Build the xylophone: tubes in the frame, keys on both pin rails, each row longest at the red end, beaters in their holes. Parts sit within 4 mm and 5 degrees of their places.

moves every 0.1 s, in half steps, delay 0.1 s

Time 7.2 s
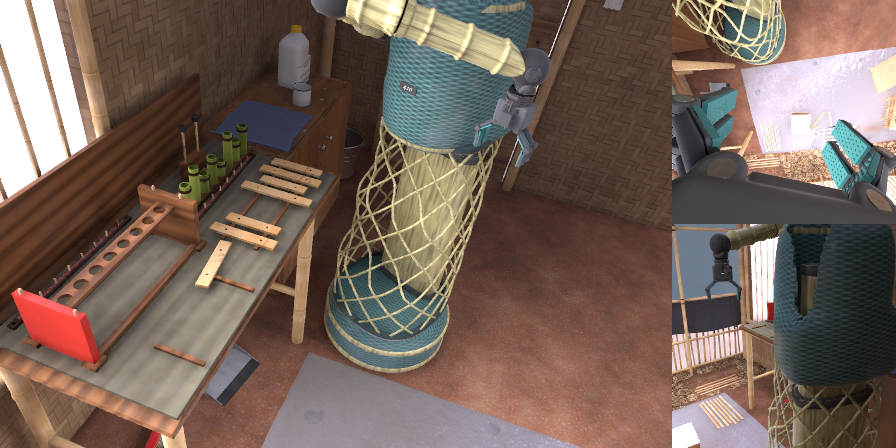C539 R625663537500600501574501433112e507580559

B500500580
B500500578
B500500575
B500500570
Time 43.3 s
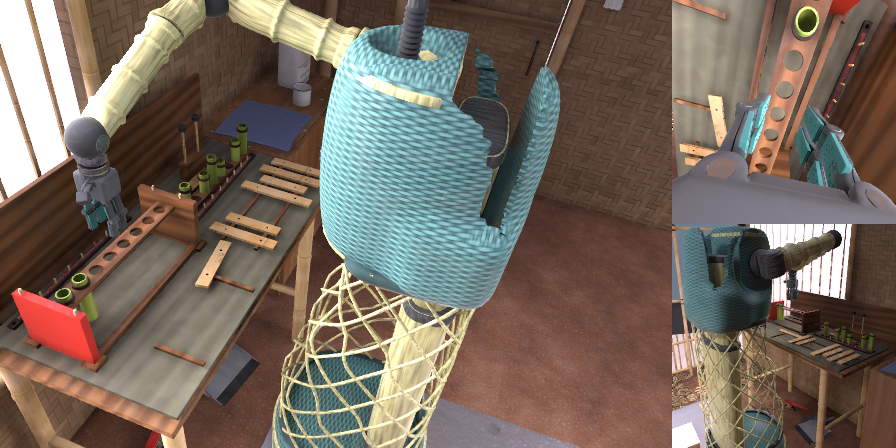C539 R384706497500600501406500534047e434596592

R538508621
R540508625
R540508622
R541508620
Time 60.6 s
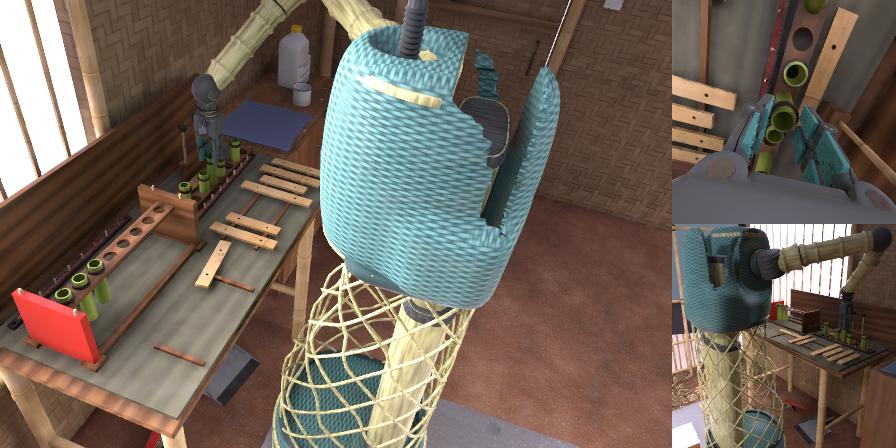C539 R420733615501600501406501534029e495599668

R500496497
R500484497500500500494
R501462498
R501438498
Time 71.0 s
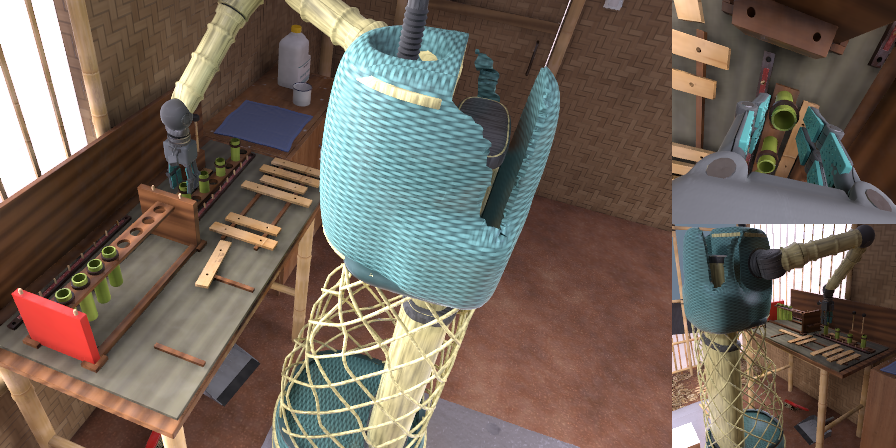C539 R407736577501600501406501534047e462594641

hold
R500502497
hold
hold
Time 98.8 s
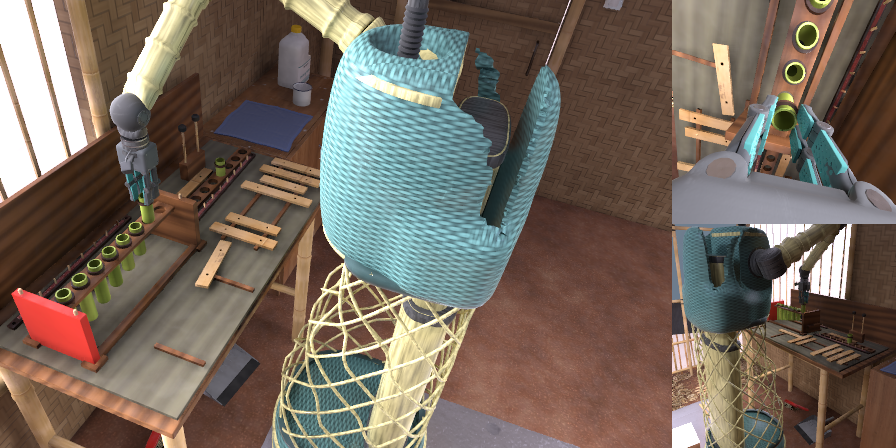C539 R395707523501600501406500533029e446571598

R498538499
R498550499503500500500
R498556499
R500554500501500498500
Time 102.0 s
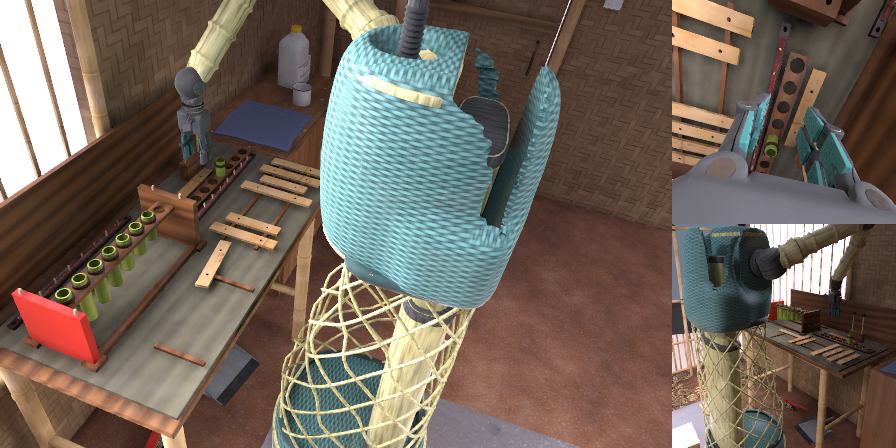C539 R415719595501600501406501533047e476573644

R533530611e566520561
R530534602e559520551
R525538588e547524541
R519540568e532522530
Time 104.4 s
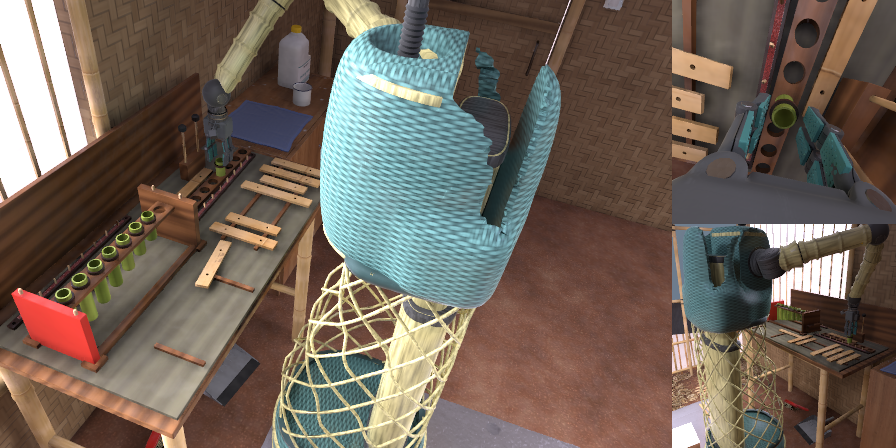C539 R425743628501600500406501533047e490590662

R500506500500500500478
hold
hold
hold
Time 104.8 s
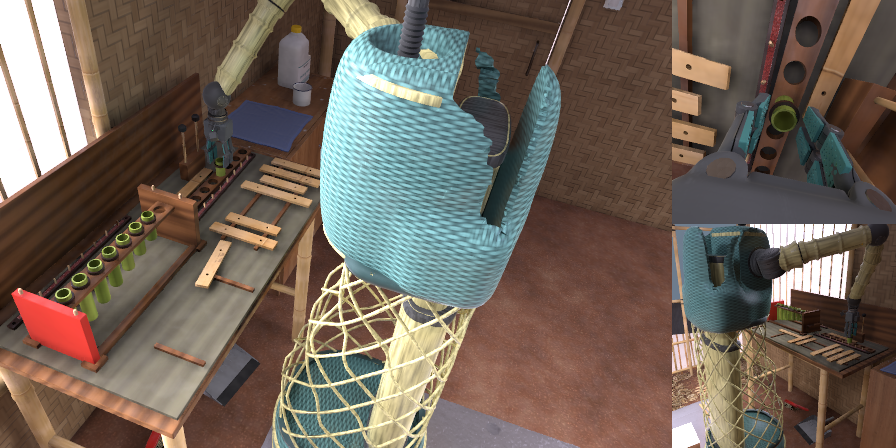C539 R425744628501600500406501533047e489592662

hold
hold
hold
hold
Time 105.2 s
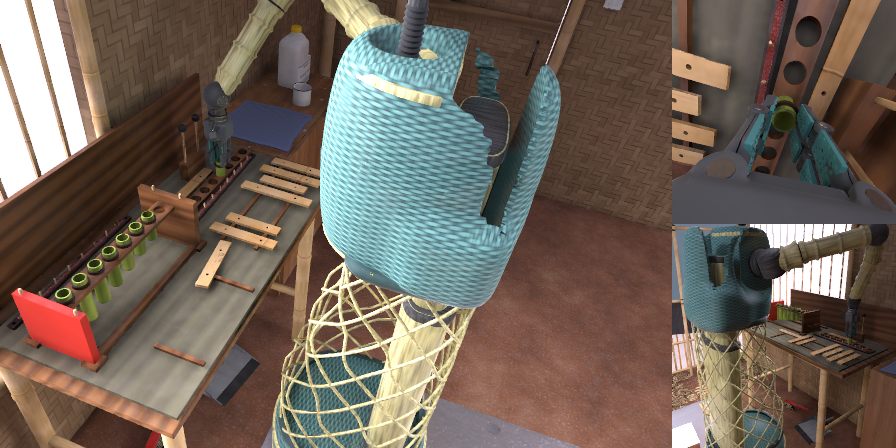C539 R425744628501600500406501533029e489592662

R500498497
R500486497500500500494
R498470499
R500444497
R499422492e532446497
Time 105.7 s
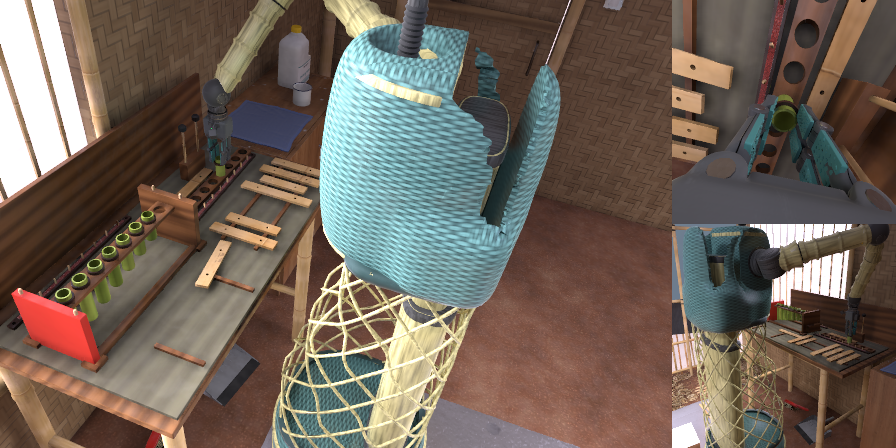C539 R425741628501600500406501533029e491590663

R492410468e524436486
R485408441e508438476
R476420413e484444462
R470434395501500498500e462450451
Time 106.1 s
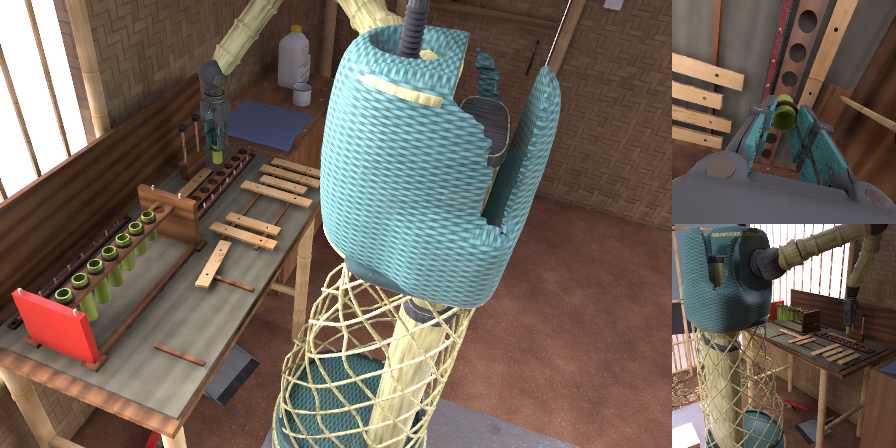C539 R424722622501600500406500533029e495578660

R467452386e447458441
R466460380
R466464380
R468464381
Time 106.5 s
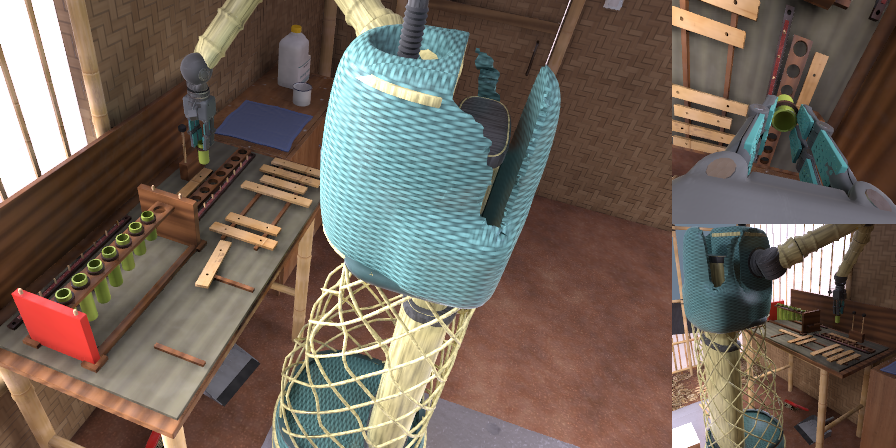C539 R416709595501600502406501534029e481567644

R466464380
R466464380
R466464380
R466464380499500502500e454474422
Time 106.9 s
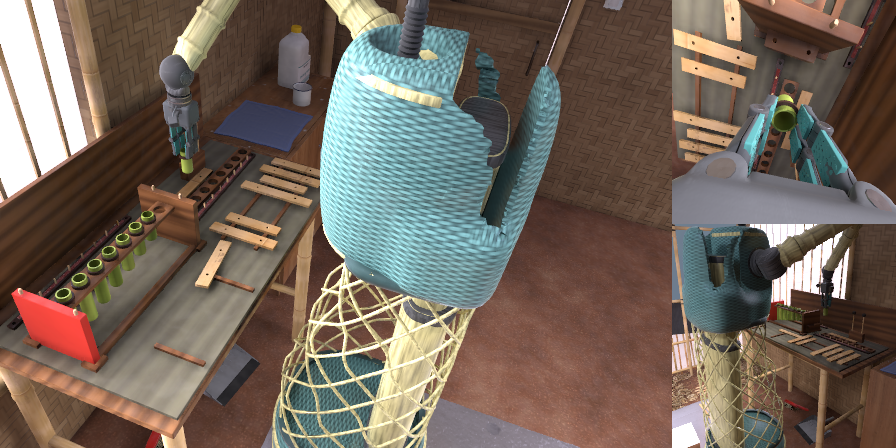C539 R409702572501600501406501534029e472563633

R468466384
R469468390
R474484404
R477502422
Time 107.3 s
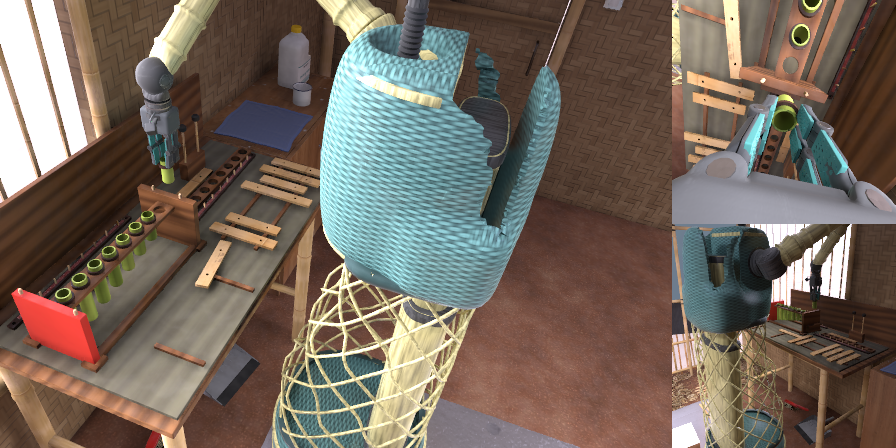C539 R401693545501600501406500534029e460560613

R485524448
R492538474
R497538490e485510483
R500528500
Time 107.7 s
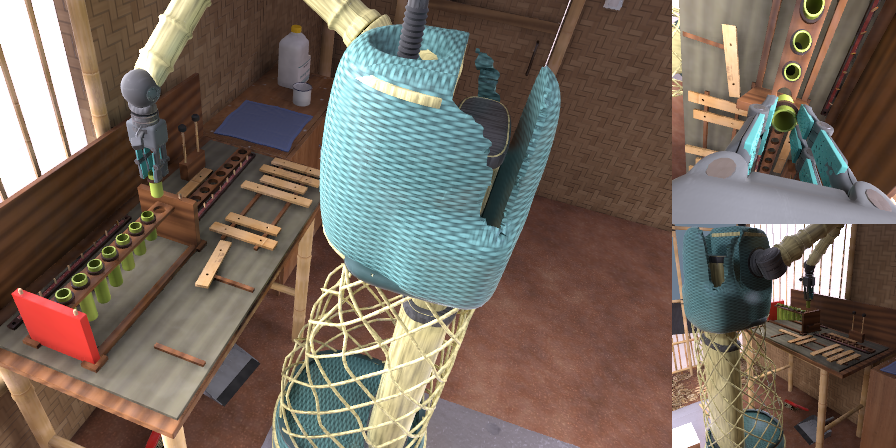C539 R399698535501600501406500534029e454563607

hold
R501506498
hold
hold
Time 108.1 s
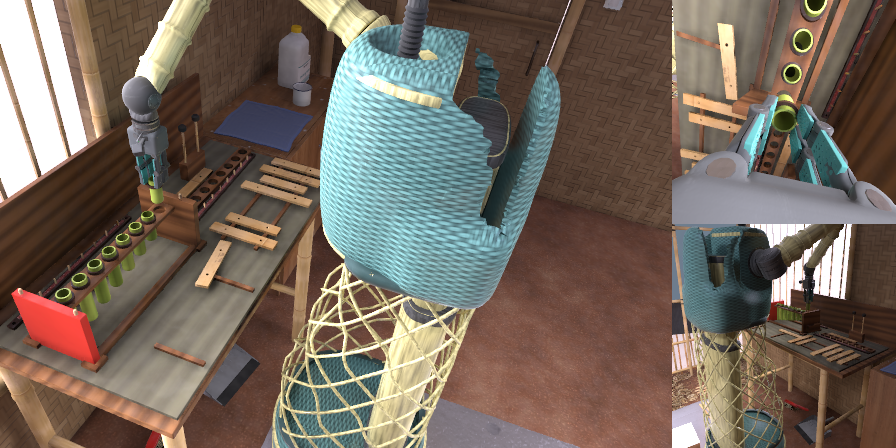C539 R399701535500600501406500534029e453564605

hold
hold
hold
R502502501
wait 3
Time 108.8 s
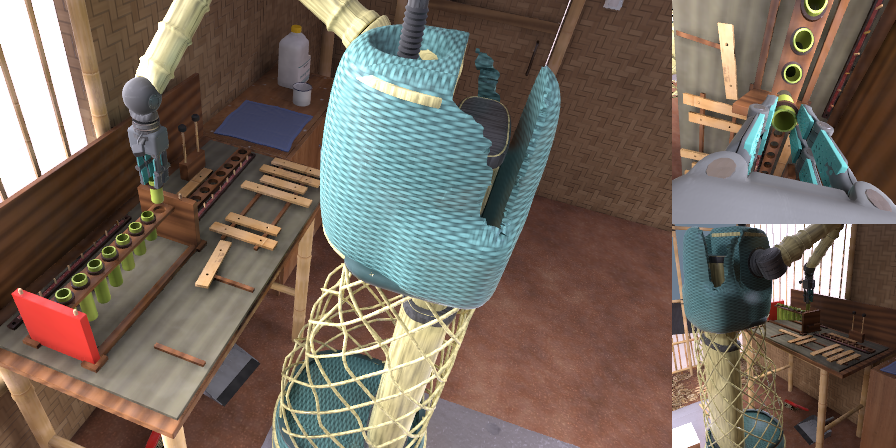C539 R399701535500600501406500534029e453564605

R500514500
R502526501
R502536501
R500536500
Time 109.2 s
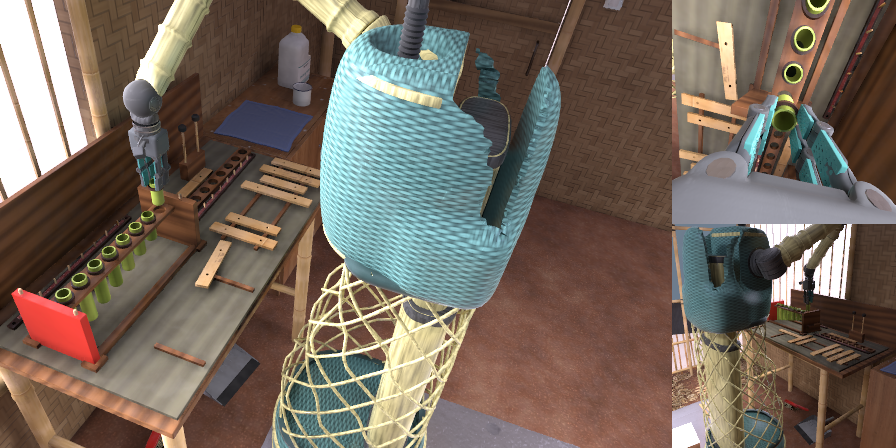C539 R399704535501600501406500534029e452565605

R500528500
R502522501
R500526500
R500536500
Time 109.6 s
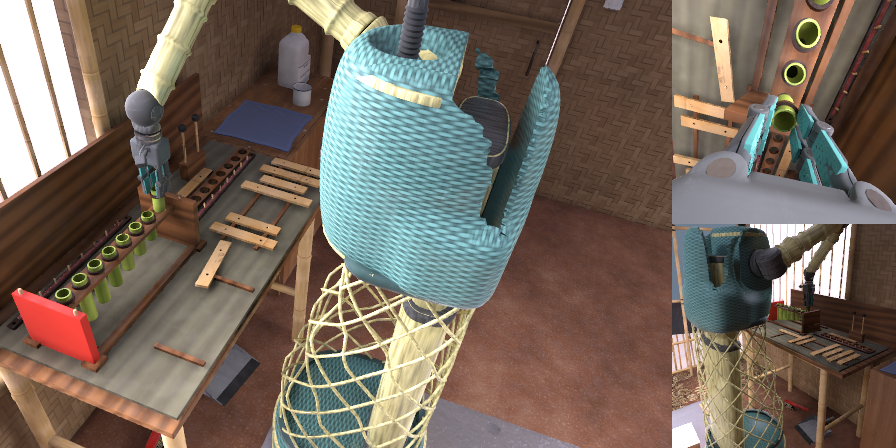C539 R399710535501600501406500534029e449569604

R498548499503500500500
R500554497
R501544498
R501524498
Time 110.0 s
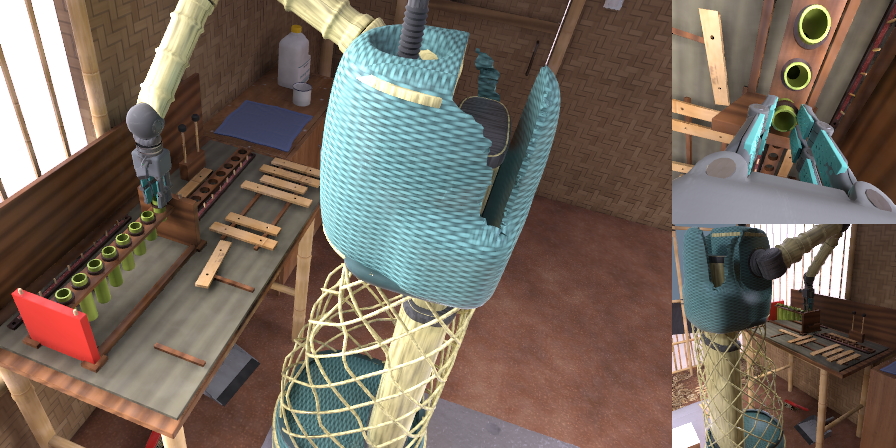C539 R399719535501600502406500534029e445574601

R503510500e499496494
Re501492496
R500502500
hold
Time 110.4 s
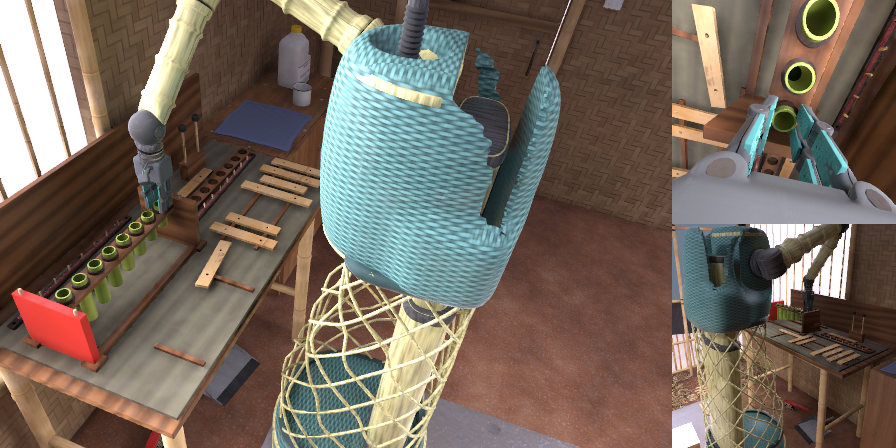C539 R399722535501600502406500534029e444575600

hold
hold
R500502500500500500513
hold
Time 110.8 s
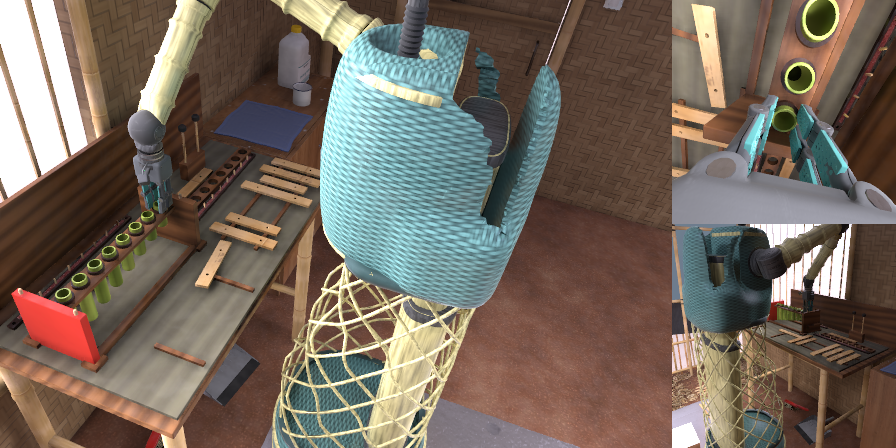C539 R399722535501600502406500534029e444576600

hold
hold
R501494498
R501482498
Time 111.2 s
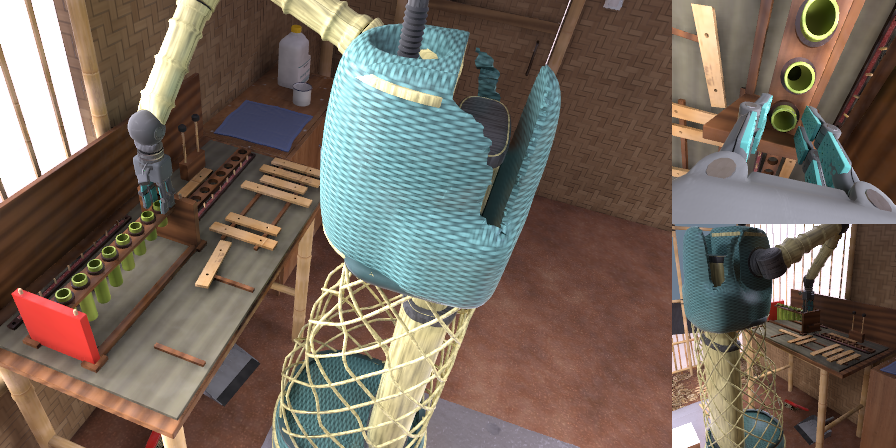C539 R399722535501600502406500534042e444576600

R500462500
R500442500
R494436495
R483448489
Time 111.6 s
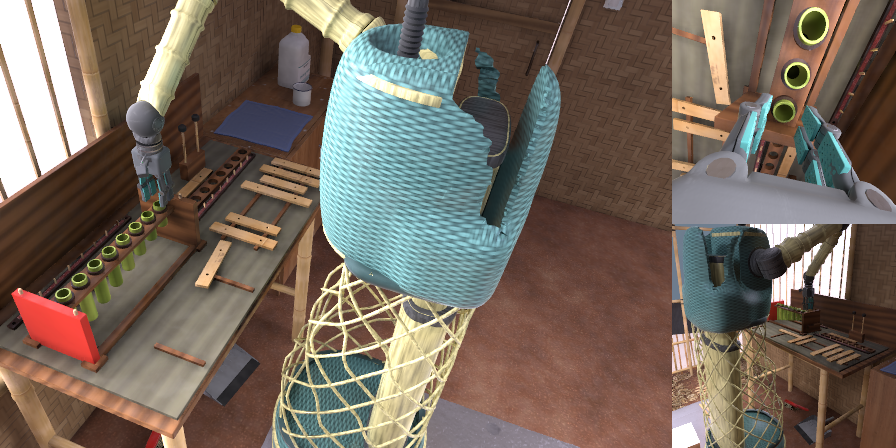C539 R399714535501600502406500534042e447571602

R460476479500500500492
R433510466e473528469
R413538455e456554453
R401552448500498500500e448572447
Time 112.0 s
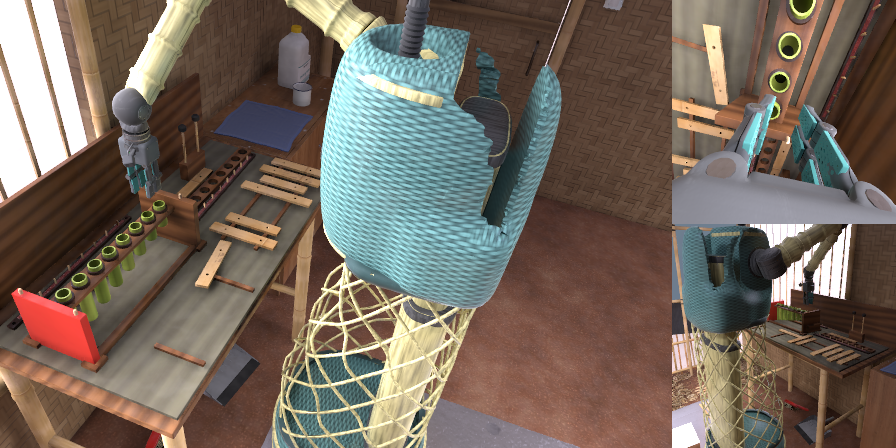C539 R391708531501600502406500534034e446571600

R396560448e446582443
R396564448499498502500e449588438
R398568449e455592434
R401574448e459600433
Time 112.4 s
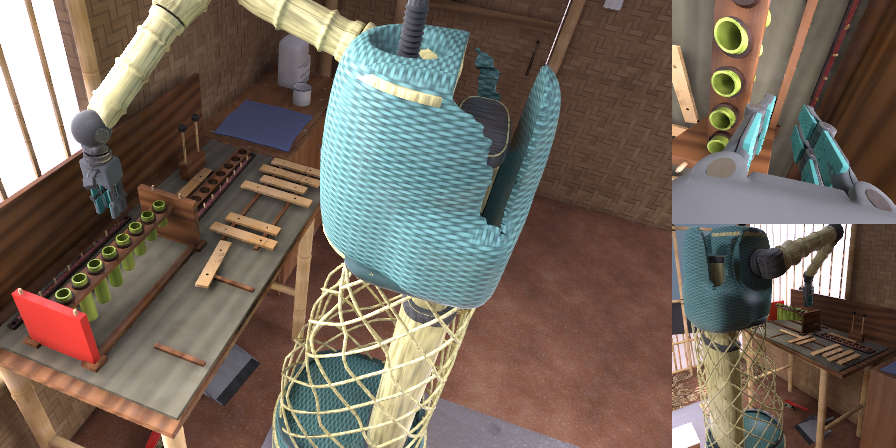C539 R369719520502600502405501533034e435590588

R412578454e468598437
R427584464e475596440
R447580474498498503500e482582451
R467570484
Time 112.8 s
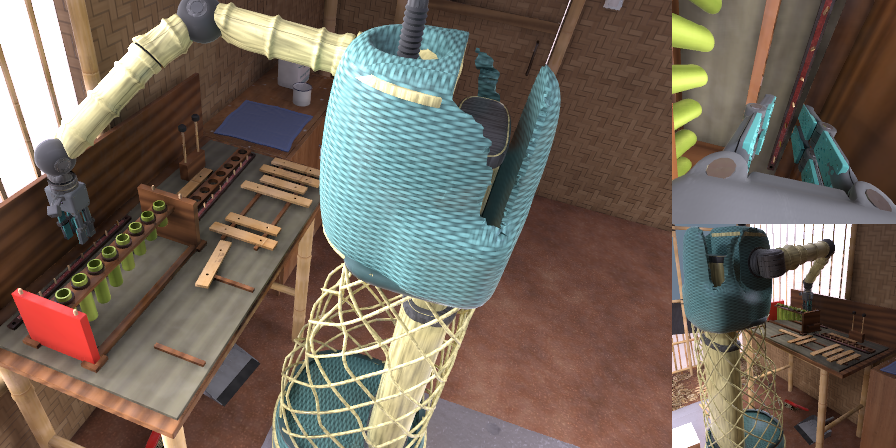C539 R350736511502600502405501532034e427613574

R481554492
R494540498
R497522500
R500510500
